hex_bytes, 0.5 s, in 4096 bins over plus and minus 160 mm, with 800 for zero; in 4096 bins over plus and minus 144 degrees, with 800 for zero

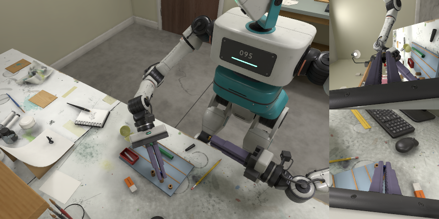R -39 729 383, 30 57 -76, -93 0 -37, 6. L 138 608 435, -77 1 64, 8 99 9, 11. Base. Camera 790, -3 72 69, 100 4 0

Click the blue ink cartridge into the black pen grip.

9FA7175BE7E17FD937FFF800800800800800800FFB800800800
